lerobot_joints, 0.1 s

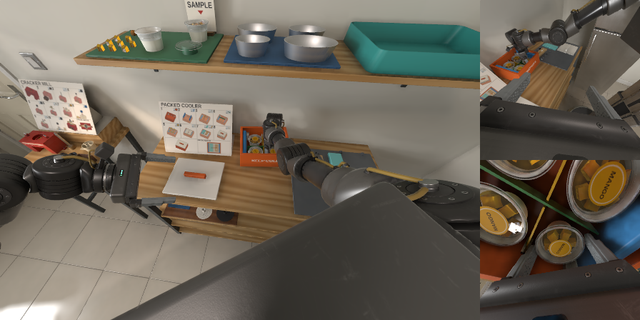R joints 46 12 4 35 31 -91 119, 598 -457 64, -16 -6 -98, 32 -95 0, 92. L joints 51 37 -39 126 -67 13 -117, 401 50 403, -14 -89 -43, -97 21 -13, 110. Torso joints 929. Base. Camera 119 -30 778, 56 -25 -79, -41 -91 0
{"right_j1.pos": 45.6, "right_j2.pos": 12.0, "right_j3.pos": 4.2, "right_j4.pos": 35.3, "right_j5.pos": 30.8, "right_j6.pos": -90.6, "right_j7.pos": 118.8, "right_grip.pos": 84, "left_j1.pos": 51.3, "left_j2.pos": 37.0, "left_j3.pos": -38.5, "left_j4.pos": 125.7, "left_j5.pos": -66.9, "left_j6.pos": 13.4, "left_j7.pos": -117.2, "left_grip.pos": 100, "t1.pos": 929.3, "forward.pos": 0.0, "left.pos": 0.0, "turn_left.pos": 0.0}

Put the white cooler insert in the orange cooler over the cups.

{"right_j1.pos": 45.1, "right_j2.pos": 12.6, "right_j3.pos": 1.8, "right_j4.pos": 39.3, "right_j5.pos": 33.0, "right_j6.pos": -94.9, "right_j7.pos": 117.6, "right_grip.pos": 84, "left_j1.pos": 51.3, "left_j2.pos": 37.0, "left_j3.pos": -38.5, "left_j4.pos": 125.8, "left_j5.pos": -66.9, "left_j6.pos": 13.4, "left_j7.pos": -117.2, "left_grip.pos": 100, "t1.pos": 929.3, "forward.pos": 0.2, "left.pos": 0.0, "turn_left.pos": 0.0}
